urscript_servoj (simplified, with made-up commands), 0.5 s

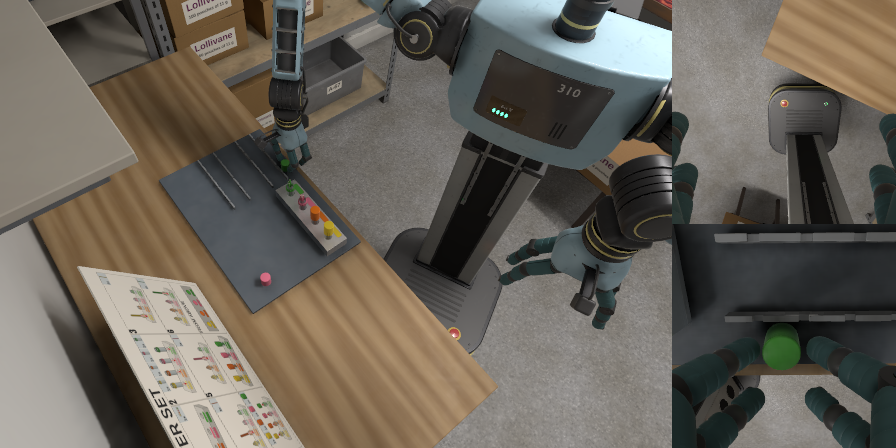R joints 12 117 -75 125 -103 26 -45, 186 -475 31, 0 0 -100, -41 -91 0, 28, tips 18 -22 131, 19 22 131, -19 22 131, -19 -21 131. L joints 102 37 -76 101 -76 109 -22, 434 126 371, 0 0 -100, 0 -100 0, 112, tips 19 66 131, 19 -66 131, -19 -66 131, -19 66 131. Torso joints 783. Base. Camera 830 -38 965, -48 -22 -85, -48 88 4
right: servoj([0.2132, 2.0345, -1.3174, 2.1783, -1.7897, 0.4506, -0.7869])
right: rq_move(192)
right: set_thumb([0.018, -0.022, 0.131])
right: set_index([0.019, 0.022, 0.131])
right: set_middle([-0.019, 0.022, 0.131])
right: set_ring([-0.019, -0.021, 0.131])
left: servoj([1.7813, 0.6527, -1.3243, 1.7707, -1.3203, 1.8981, -0.3896])
left: rq_move(0)
left: set_thumb([0.019, 0.066, 0.131])
left: set_index([0.019, -0.066, 0.131])
left: set_middle([-0.019, -0.066, 0.131])
left: set_ring([-0.019, 0.066, 0.131])
set_torso([0.783])
set_base([0.000, 0.000, 0.0000])

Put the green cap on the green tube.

right: rq_move(214)
right: set_thumb([0.018, -0.018, 0.131])
right: set_index([0.019, 0.017, 0.131])
right: set_middle([-0.019, 0.013, 0.131])
right: set_ring([-0.019, -0.010, 0.131])
